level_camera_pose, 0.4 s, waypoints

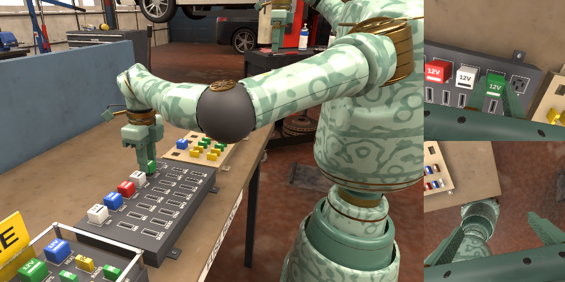R 239 127 1065, 0 100 0, 36 0 93, 110. L -167 360 614, 0 100 -1, 36 1 93, 27. Base. Camera 427, 0 43 90, 100 1 0
R560532516500600500536500593110 L458590404500600499536501593027 B500500500

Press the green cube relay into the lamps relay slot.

L458594404500600500536500593000
